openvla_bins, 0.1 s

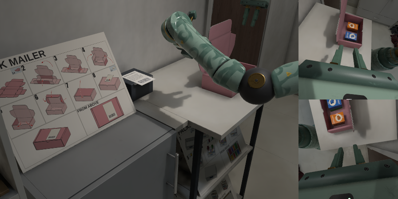R 443 -341 1287, -22 95 21, -76 -30 57, 29. L 188 -156 1017, 52 26 82, 76 30 -58, 30. Base. Camera 542, -1 -87 -49

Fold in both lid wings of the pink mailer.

113 130 124 127 130 128 67 122 125 137 128 128 126 69 128 128 128
